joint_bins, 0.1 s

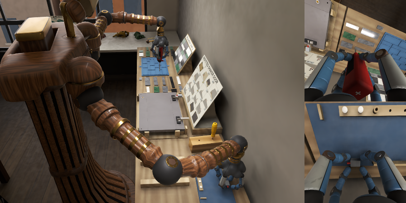R joints 58 73 -99 81 74 -79 -6, 726 -436 30, 0 0 -100, 84 54 0, 48, tips 0 -34 179, 34 0 178, 0 34 179, -34 0 178. L joints 79 101 -97 91 100 -83 -24, 618 641 290, 0 1 -100, -83 56 1, 35, tips 0 30 176, 26 -1 176, -2 -24 176, -29 1 176. Torso joints 402. Base. Camera 181 -1121 1097, 17 80 -57, 98 -21 -1

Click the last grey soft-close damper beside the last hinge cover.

128 128 128 128 128 128 128 50 128 129 128 127 128 128 128 127 128 129 128 128 128 128 128 128 128 128 128 27 128 128 128 128 128 128 128 128 128 128 128 128 128 128 128 128
